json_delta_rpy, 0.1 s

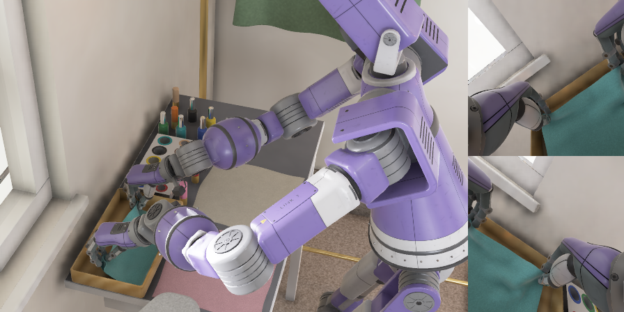R 580 32 54, 21 0 -98, 98 0 21, 0, tips 16 38 126, 23 51 126, 4 52 126, -13 47 122. L 575 216 53, 21 0 -98, -98 0 -21, 0, tips 15 -49 122, 21 -62 125, 4 -66 125, -12 -61 122. Base. Camera 66 1254 1281, 17 -76 -63, -97 -25 4

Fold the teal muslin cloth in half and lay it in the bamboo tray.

{"right": {"position": {"x": 6.6, "y": 0.2, "z": -4.8}}, "left": {"position": {"x": 6.1, "y": -0.1, "z": -4.8}, "rotation": {"roll": -0.2, "pitch": -0.4, "yaw": 0.0}}}
